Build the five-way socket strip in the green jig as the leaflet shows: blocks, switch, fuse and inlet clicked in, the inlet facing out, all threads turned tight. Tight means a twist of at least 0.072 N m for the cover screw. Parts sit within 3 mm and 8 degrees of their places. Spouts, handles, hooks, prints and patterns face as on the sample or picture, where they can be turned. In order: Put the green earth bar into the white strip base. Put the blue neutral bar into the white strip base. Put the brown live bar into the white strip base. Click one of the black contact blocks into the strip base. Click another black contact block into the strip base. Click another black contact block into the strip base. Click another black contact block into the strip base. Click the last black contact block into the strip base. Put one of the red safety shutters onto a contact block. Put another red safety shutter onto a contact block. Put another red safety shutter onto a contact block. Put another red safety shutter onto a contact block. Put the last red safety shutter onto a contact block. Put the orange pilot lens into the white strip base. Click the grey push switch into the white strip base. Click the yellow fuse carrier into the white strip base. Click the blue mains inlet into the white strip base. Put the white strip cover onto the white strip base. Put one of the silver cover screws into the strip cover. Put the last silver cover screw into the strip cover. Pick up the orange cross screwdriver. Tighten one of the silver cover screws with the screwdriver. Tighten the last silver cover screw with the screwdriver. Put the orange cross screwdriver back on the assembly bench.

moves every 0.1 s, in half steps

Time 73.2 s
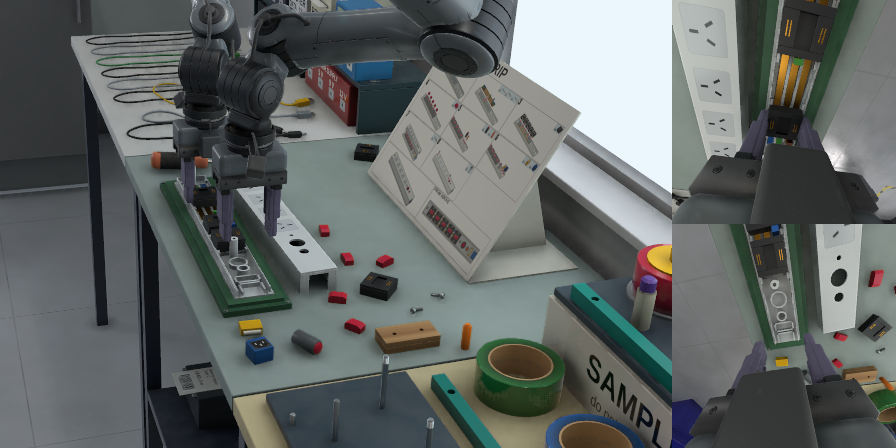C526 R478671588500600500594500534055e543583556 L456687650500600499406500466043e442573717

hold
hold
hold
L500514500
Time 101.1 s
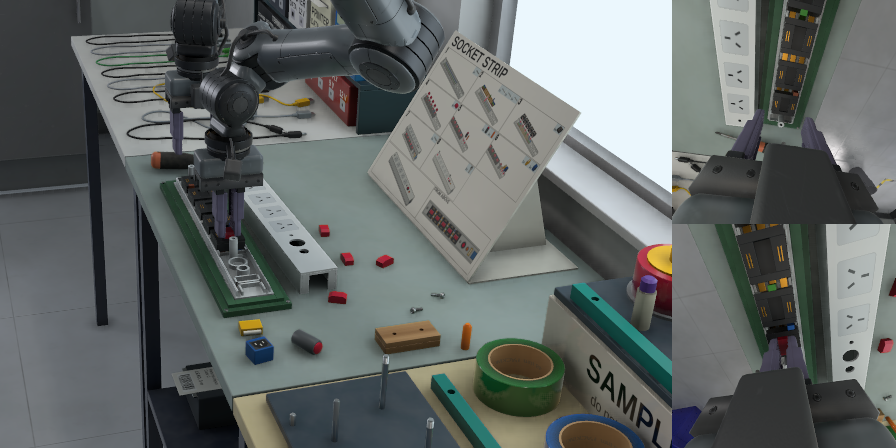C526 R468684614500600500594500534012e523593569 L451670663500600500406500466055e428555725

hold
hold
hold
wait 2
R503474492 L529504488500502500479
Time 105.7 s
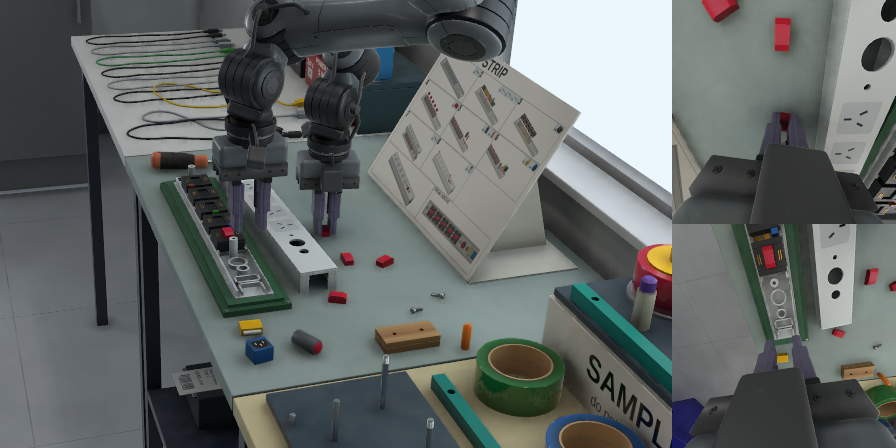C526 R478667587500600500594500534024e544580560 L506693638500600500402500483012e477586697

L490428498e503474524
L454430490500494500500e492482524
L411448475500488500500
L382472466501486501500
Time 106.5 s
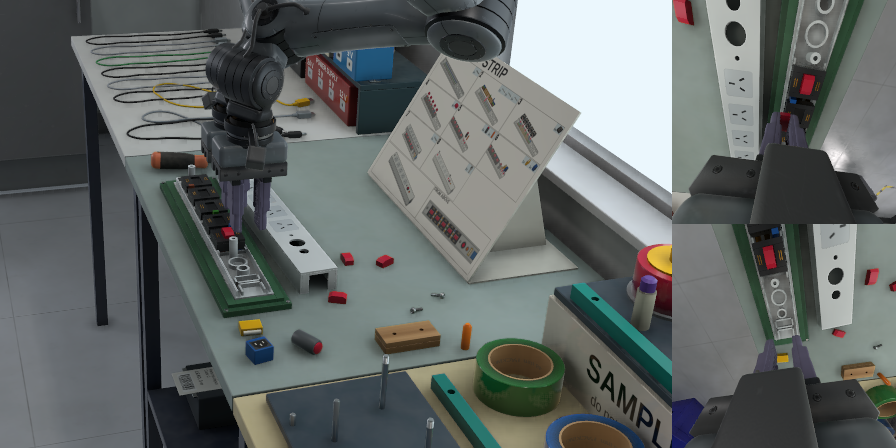C526 R477667587499600500594501534024e544580560 L467678627500600500406500467012e463588702

L460522488e486506499
L483516496499500501500
hold
L501500501500500500500
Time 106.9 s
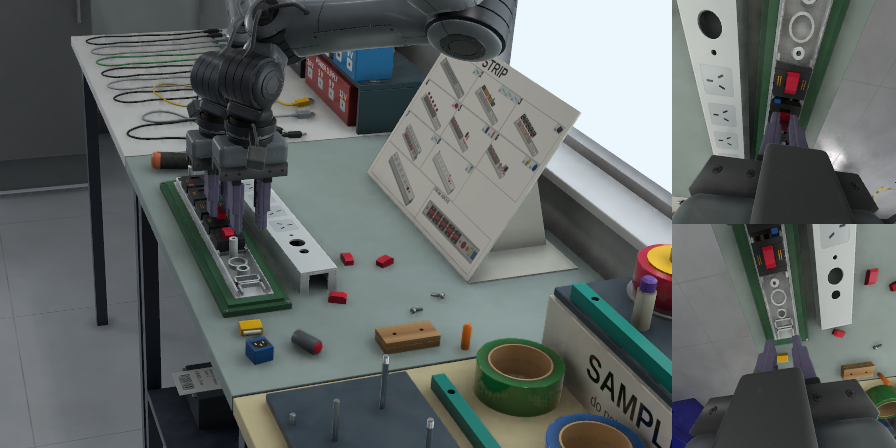C526 R478667587499600500594500534024e544580560 L464681626500600500406500466012e461589702

hold
hold
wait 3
L499502499
L499506499
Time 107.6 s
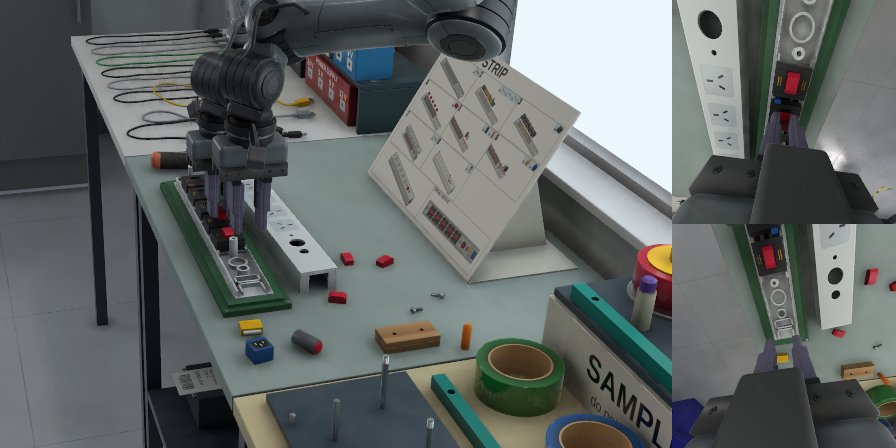C526 R478667587500600500594500534024e544580560 L464682626500600500406500466012e461589702

L499510499
L499510499
L500508500
L500506500
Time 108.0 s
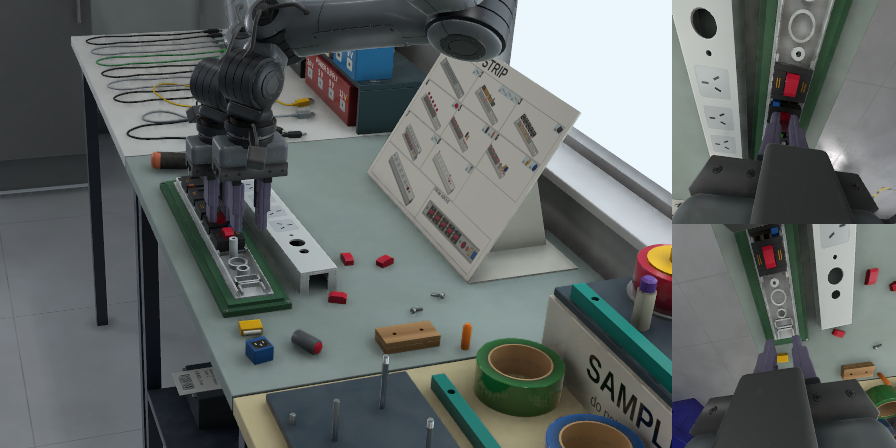C526 R478667587500600500594500534024e544580560 L464684626500600500406500466012e461589702

L501506499
hold
hold
L500500500
hold
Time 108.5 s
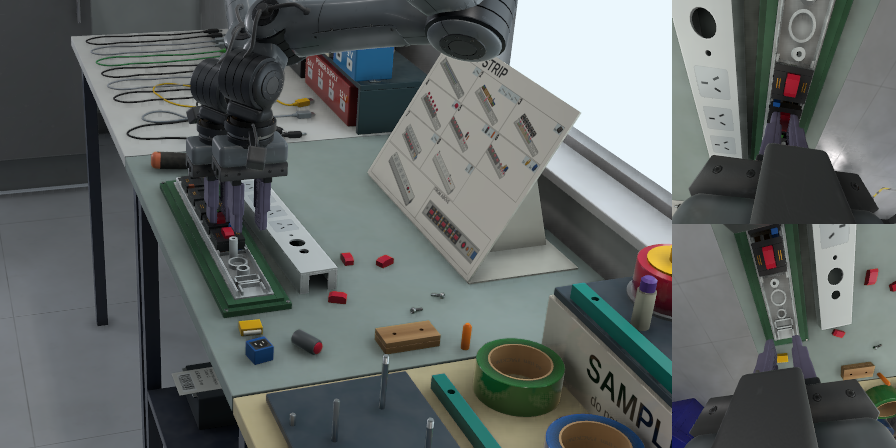C526 R478667587500600500594500534024e544580560 L464684626500600500406500466012e461589702

hold
hold
L500500500500500500512
hold
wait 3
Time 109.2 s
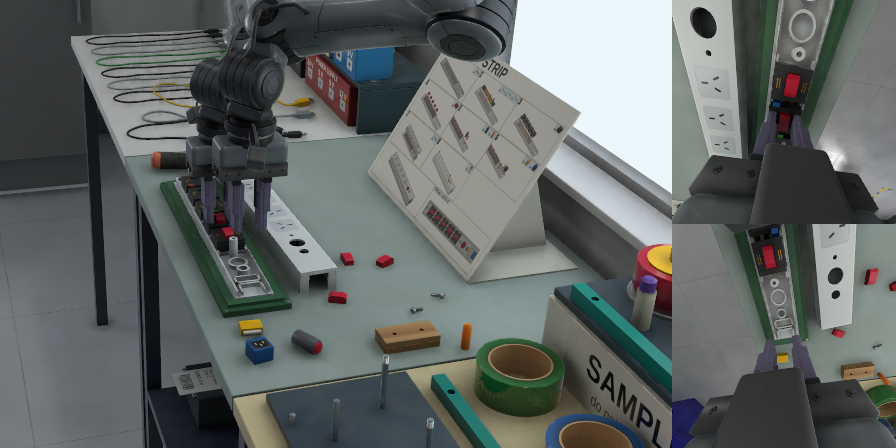C526 R478667587500600500594500534024e544580560 L464684626500600500406500466024e461589702

hold
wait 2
R509500474 L514470495500500500510
R519500449 L536444489
R525500432 L581458479500502500500e546512467
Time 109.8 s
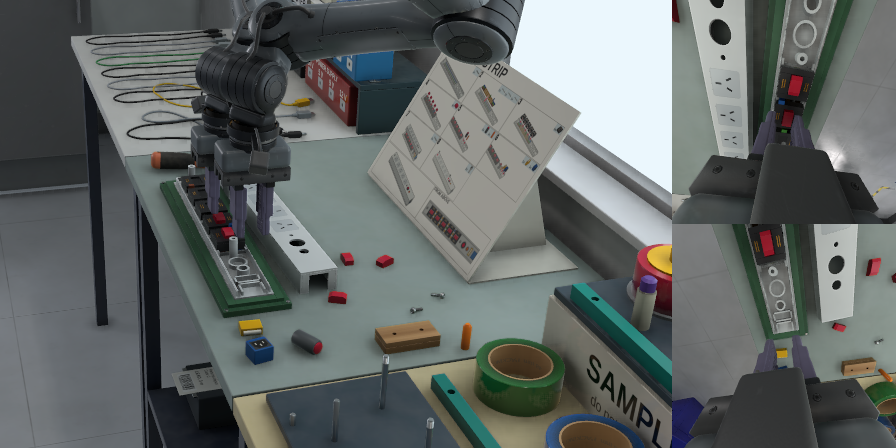C526 R480667582500600500594500534024e547579555 L467678625500600500406500466024e461590700

R525500429 L618486473e575510452
R522500440 L636502470501504499500e581504447
R514500458 L632508468e578498446
R505500482 L625512472500504500500
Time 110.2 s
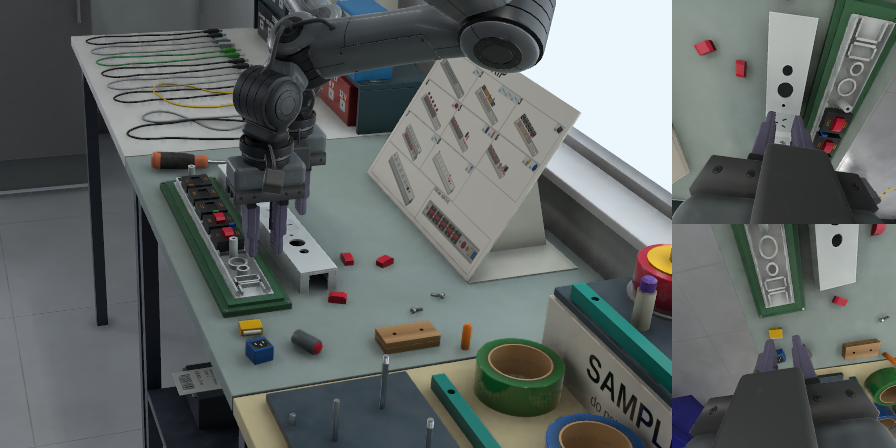C526 R484667569499600500594500534024e552577543 L495677619500600500405500469027e478591689

L618514473500504500500
L583520479
L546526489
R497500500 L517518498
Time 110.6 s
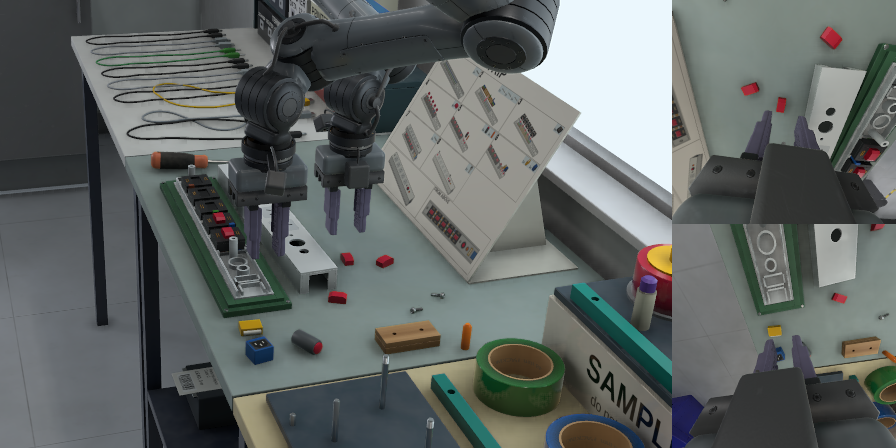C526 R485667568500600500594500534024e552577543 L514681614500600500405500470034e487591681

L504506499
hold
hold
L499500501
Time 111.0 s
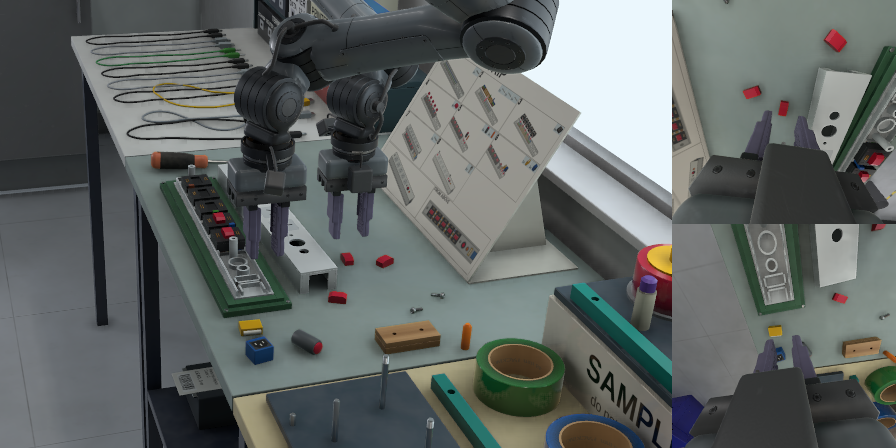C526 R484667568500600500594500534024e552577543 L514682614500600500405500470034e488591680

hold
hold
hold
L500516500
L501534501
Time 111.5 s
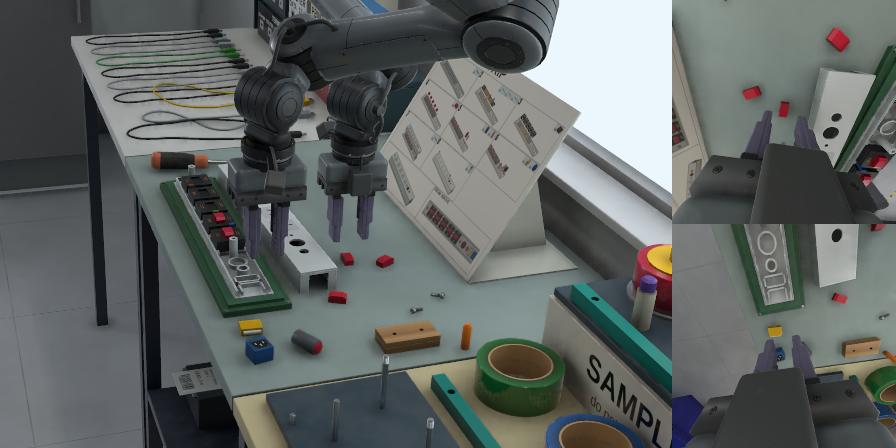C526 R485667568500600500594500534024e553577543 L515684614500600500405500470034e487591680

L499542501
L499542501500502500500
L500532500
L501518499
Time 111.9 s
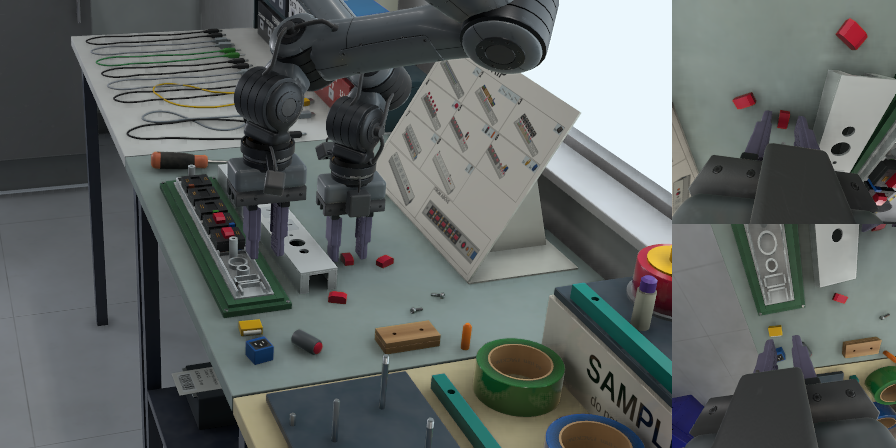C526 R484667568500600500594500534024e552577543 L514692615500600500404500471034e486593678

hold
L500502500
L500500500500500500465
hold
L500500500
hold
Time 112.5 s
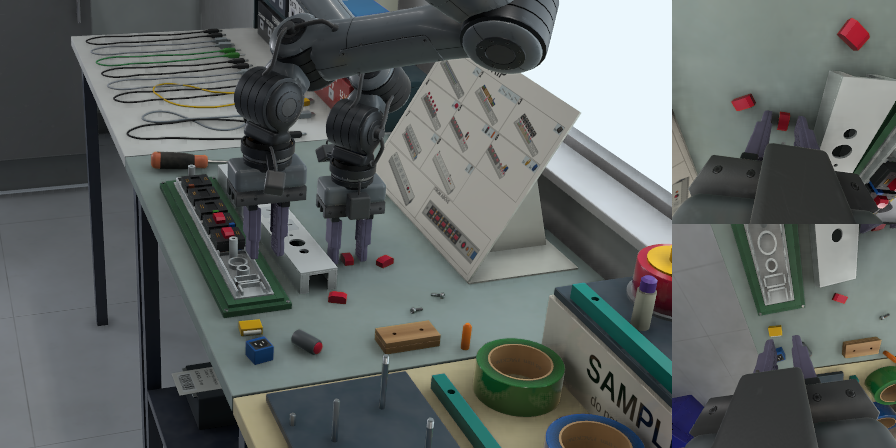C526 R484667568500600500594500534024e552577543 L515693614500600500404500471034e486593678

hold
hold
hold
hold
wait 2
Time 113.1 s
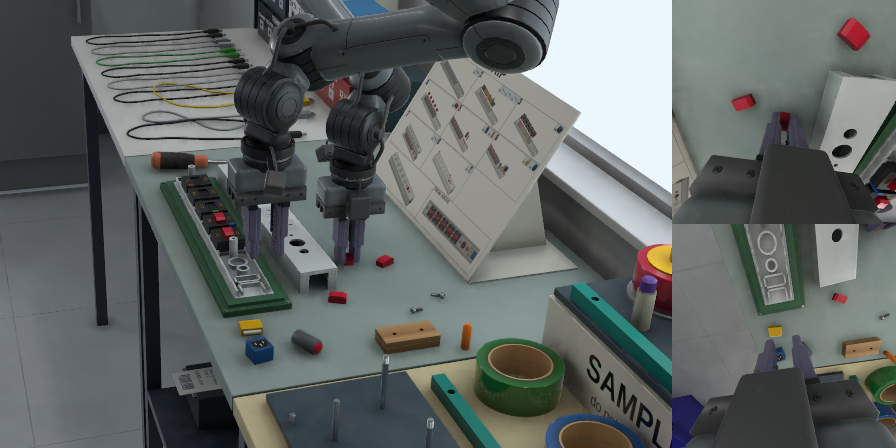C526 R485667568500600500594500534024e553577543 L515693615500600500404500471012e486593678

L499460501
L488424505
L452426524500498500500e486484547
L408446544e459486566
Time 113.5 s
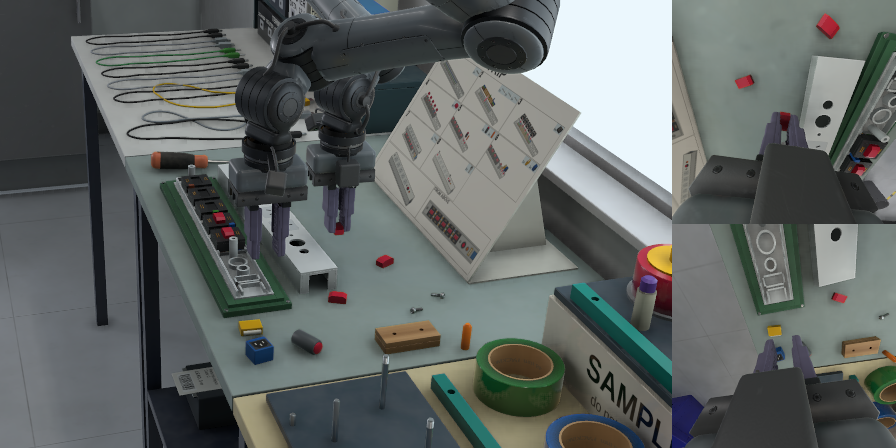C526 R485667568500600500594500534024e553577543 L510681616501600500404501470012e485591684

L382468554501496501500
L375486555
L375492552499496501500
L376494554499496501500
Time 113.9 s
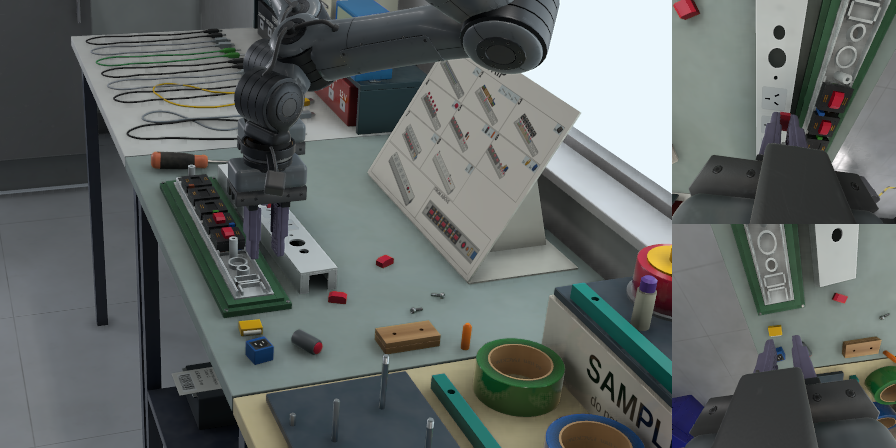C526 R485667568499600500594500534024e553577542 L480676629500600500405500467012e467588700

L379498554e408462571
L391506546500498500500e417454563
L429522531
L467532514500498500500
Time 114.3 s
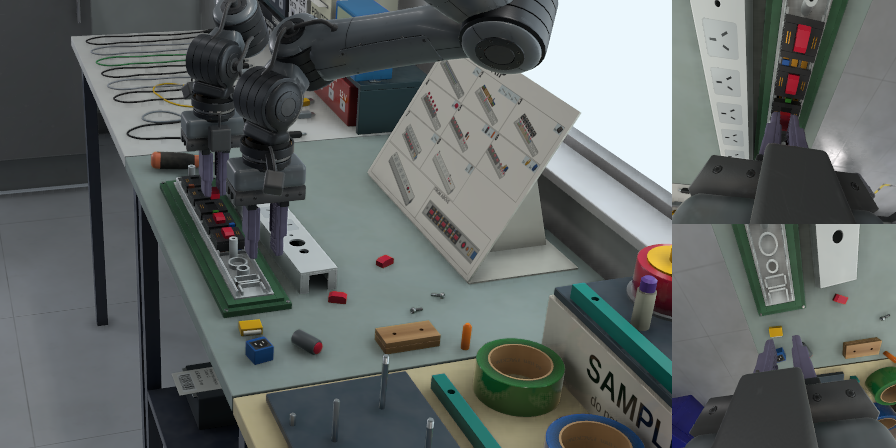C526 R484667569499600500594501534024e553577543 L460679638500600501406500466012e450581712

L493524504
hold
hold
hold
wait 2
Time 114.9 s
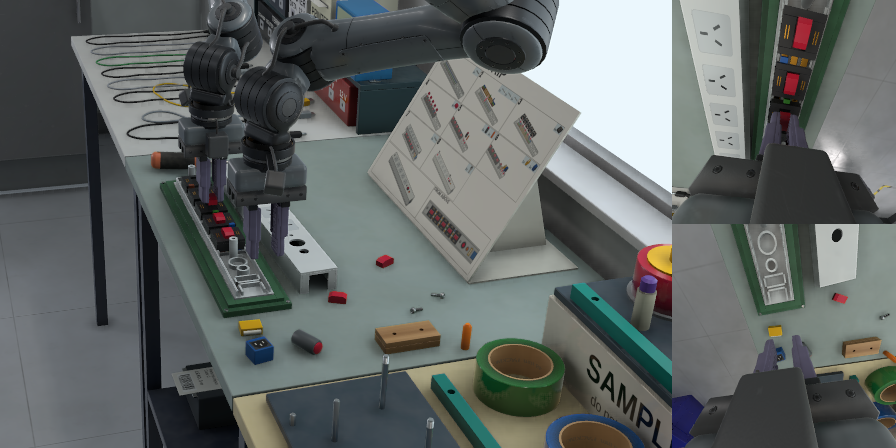C526 R484667568500600500594500534024e552577543 L460681638500600500406500466012e449580712

hold
L500502500
L500506500
L500510500
L500510500
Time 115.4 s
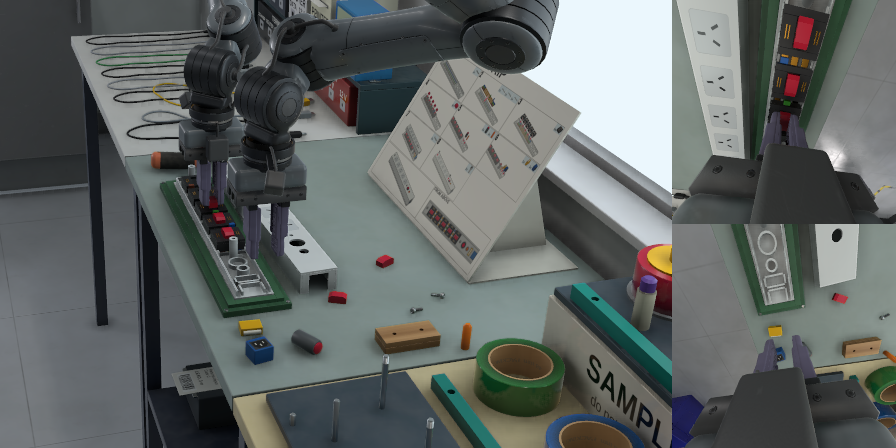C526 R484667568500600500594500534024e552577543 L460683638500600500406500466012e450581712

L500508500
L500506500
L500506500
hold
hold
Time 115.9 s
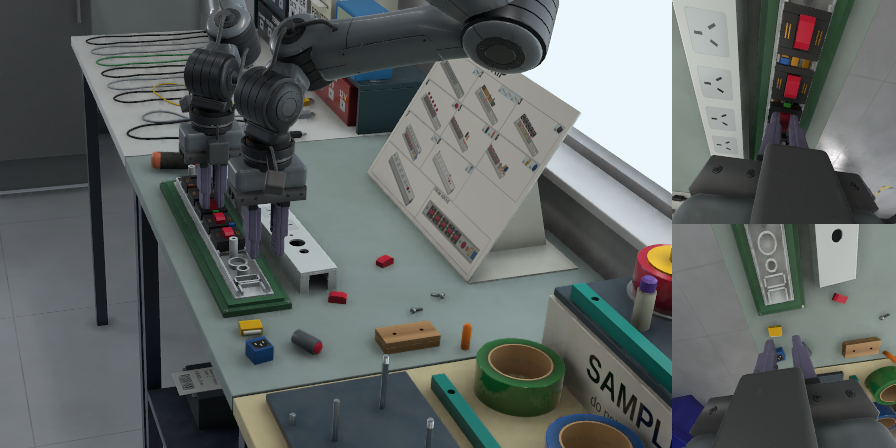C526 R485667568500600500594500534024e552577543 L460684638500600500406500466012e450581711

L500500500
hold
hold
hold
L500500500500500500512
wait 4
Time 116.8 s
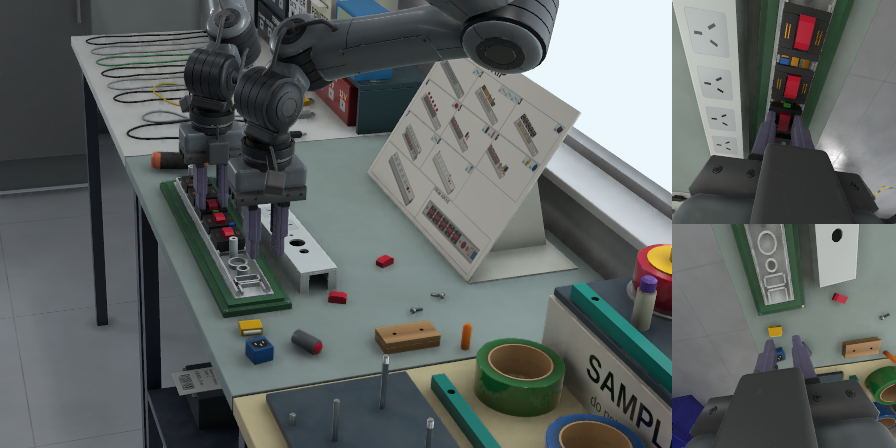C526 R485667568500600500594500534024e552577543 L460684638500600500406500466024e450581711

hold
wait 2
L510470496500502500500
L526444490500506500509
L564456478500524500500
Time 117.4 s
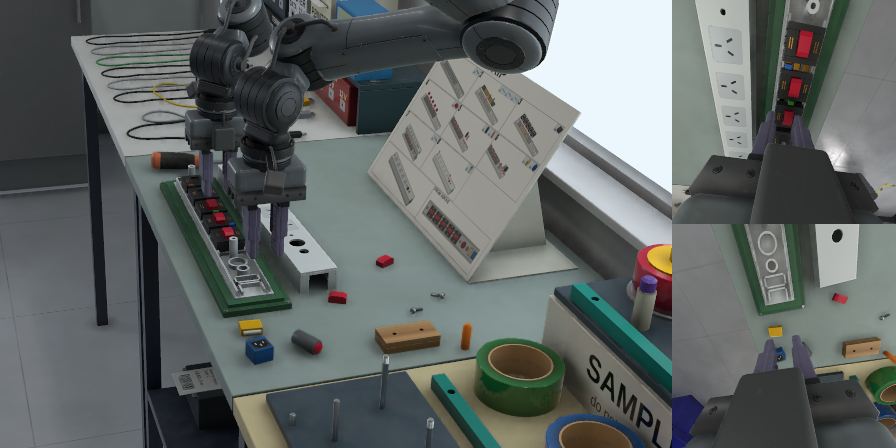C526 R484667569499600500594500534024e552577543 L464676637500600500405500470024e450581711

L600482465500542500500e592528453
L620496457500554500500e614522442
L622504456500562500500
L617508457501564501500
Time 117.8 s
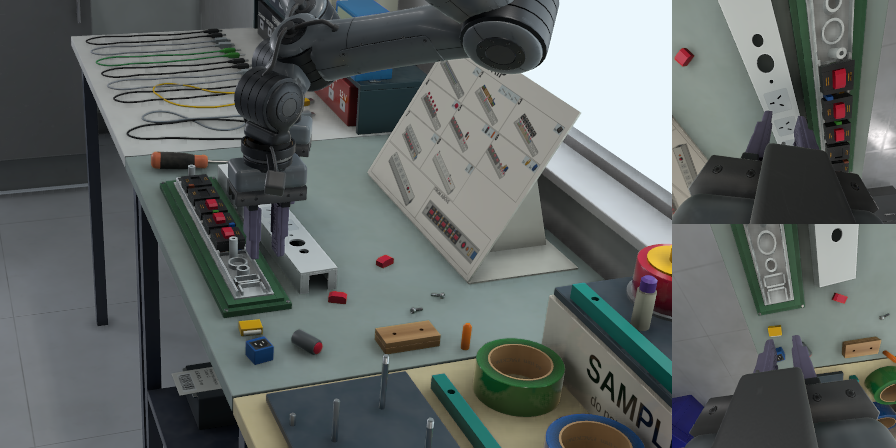C526 R485667568500600500594500534024e552577543 L490676628500600500401500513033e472586700

L617506457500564500500
L619506456500562500500
L617508457500560500500
L612508457500554500500
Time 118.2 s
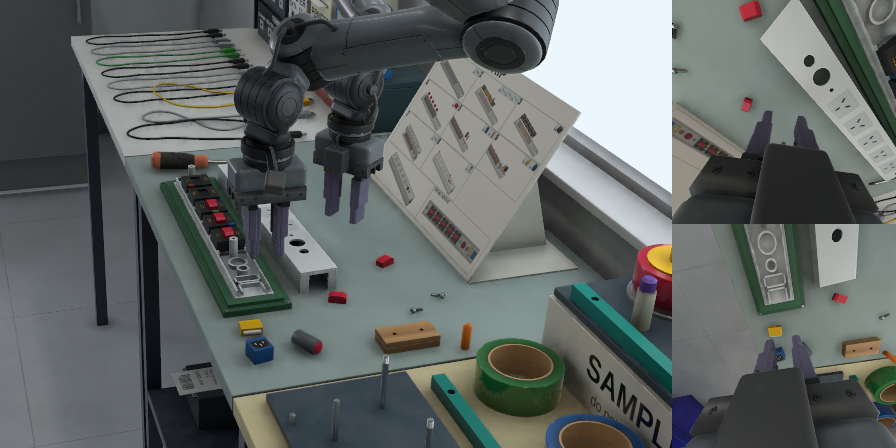C526 R485667568500600500594500534024e552577543 L516678618499600500417499556033e491584686

L601510463499544499500
L569518476499526499500
L538524488501510499500
L512518495
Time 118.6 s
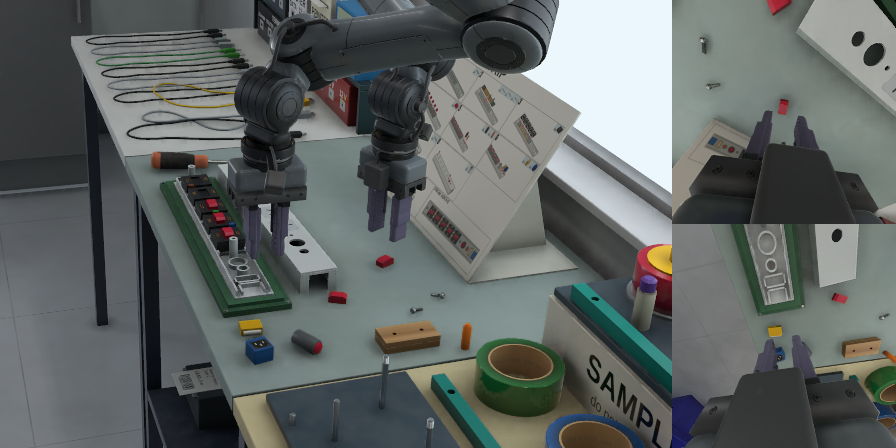C526 R484667568500600500594500534024e552577543 L529681614500600501428499570033e500582675

hold
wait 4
L500500500
hold
hold
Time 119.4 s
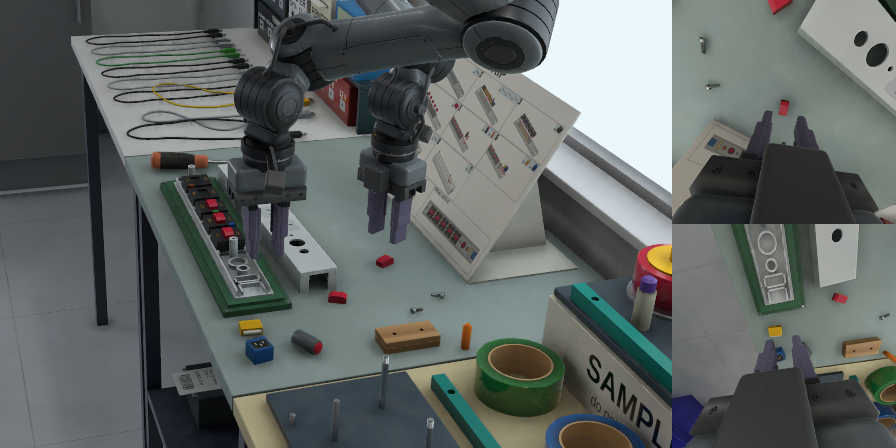C526 R485667568500600500594500534024e553577543 L529682614500600501428500569033e500582675

L500516500
L500534500
L499542499499502501500
L500542500
